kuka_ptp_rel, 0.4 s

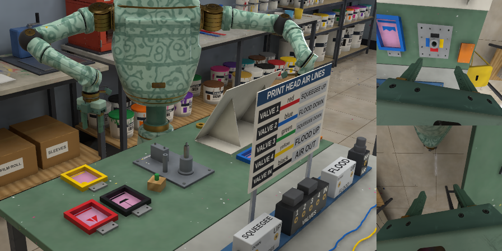R joints 71 63 -102 122 -140 82 -103, 326 -276 94, 1 1 -100, 58 81 1, 68. L joints 78 83 -93 87 115 -87 61, 372 559 169, 0 0 -100, -53 85 0, 79. Torso joints 480. Base. Camera 2040 -146 830, -91 14 -39, 13 99 3

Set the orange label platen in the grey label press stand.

R: PTP_REL {A1 0.01, A2 -0.03, A3 0.01, A4 -0.06, A5 0.04, A6 0.00, A7 -0.03}
L: PTP_REL {A1 -9.05, A2 1.43, A3 -3.37, A4 -13.00, A5 2.86, A6 14.42, A7 -15.94}
